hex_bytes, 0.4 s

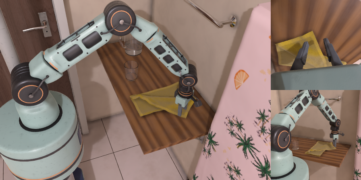R 224 898 833, 2 100 3, -60 3 -80, 41. Camera 939, 0 67 74, 100 0 0

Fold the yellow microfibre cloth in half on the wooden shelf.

78E78588C7FF7F16A47BA
